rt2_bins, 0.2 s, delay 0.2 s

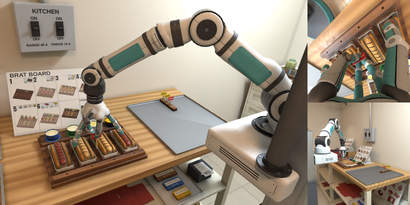R 475 495 141, -1 -1 -100, 100 -1 -1, 1, tips 0 -6 145, 90 -29 145, 6 8 147, -6 8 147, -95 -31 143. Base. Camera -286 756 688, 74 -51 -44, -53 -84 9

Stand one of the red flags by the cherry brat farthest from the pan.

0 113 162 125 128 128 128 255 128 128 128 128 128 128 128 128 128 128 128 128 128 128 128 128 128 128
